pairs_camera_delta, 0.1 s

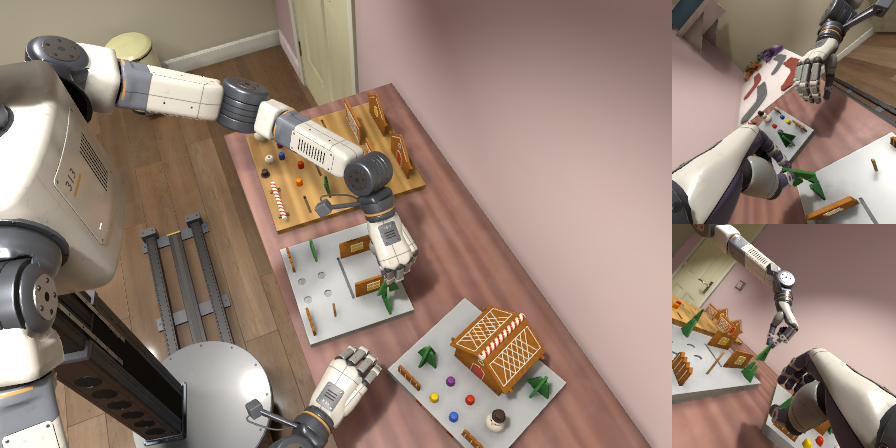R 36 269 988, 43 -3 90, 38 -90 -21, 30, tips 15 24 124, 21 69 126, 4 69 125, -12 70 122, -27 72 109. L 104 106 1050, 9 62 78, -37 -70 61, 0, tips 15 -38 124, 16 -54 126, 6 -44 67, -10 -41 59, -22 -41 54. Base. Camera 1070, -7 -58 -81

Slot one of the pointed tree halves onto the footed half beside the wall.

R: position x=+0 y=-1 z=+0 grip=+1 thumb thumb_x=+0 thumb_y=-1 thumb_z=+0 index index_x=+0 index_y=-1 index_z=+0 ring ring_x=+0 ring_y=+1 ring_z=+0 little little_x=+0 little_y=+0 little_z=+0 | L: position x=+0 y=+2 z=+5 rotation rx=-0.1 ry=+0.0 rz=-0.2 thumb thumb_x=+1 thumb_y=-7 thumb_z=-2 index index_x=+1 index_y=+8 index_z=-3 middle middle_x=+0 middle_y=+0 middle_z=+0 ring ring_x=+0 ring_y=+0 ring_z=+0 little little_x=+0 little_y=+0 little_z=+0 | base forward=+0 left=+0 turn_left=+0.0
